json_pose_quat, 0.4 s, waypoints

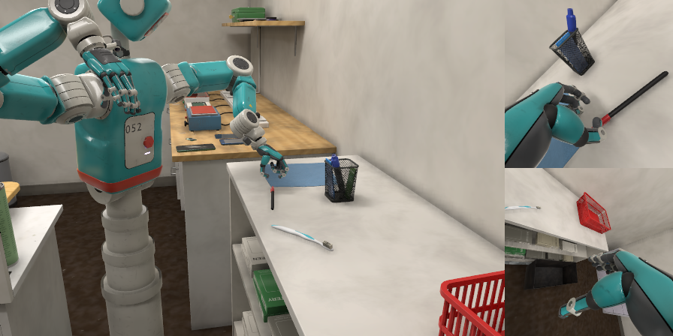R 289 -211 289, 0 0 -100, 100 0 0, 63, tips 10 -8 81, 14 69 82, 3 70 83, -8 70 80, -19 69 68. L 317 230 39, 17 -29 -94, -86 -51 0, 13, tips 10 -15 72, 11 -47 73, 4 -29 49, -7 -27 43, -14 -26 39. Camera 847 -656 409, -53 79 -32, 83 56 0
{"right": {"position": [0.289, -0.211, 0.289], "rotation": [0.001, -0.707, -0.707, 0.000], "gripper": 0.063, "thumb": [0.010, -0.008, 0.081], "index": [0.014, 0.069, 0.082], "middle": [0.003, 0.070, 0.083], "ring": [-0.008, 0.070, 0.080], "little": [-0.019, 0.069, 0.068]}, "left": {"position": [0.317, 0.230, 0.039], "rotation": [0.086, 0.857, -0.486, 0.150], "gripper": 0.013, "thumb": [0.010, -0.015, 0.072], "index": [0.011, -0.047, 0.073], "middle": [0.004, -0.029, 0.049], "ring": [-0.007, -0.027, 0.043], "little": [-0.014, -0.026, 0.039]}}

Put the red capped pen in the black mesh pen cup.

{"right": {"position": [0.289, -0.212, 0.289]}, "left": {"position": [0.313, 0.229, -0.002], "rotation": [0.085, 0.859, -0.483, 0.150], "thumb": [0.010, -0.015, 0.073], "middle": [0.004, -0.029, 0.048]}}
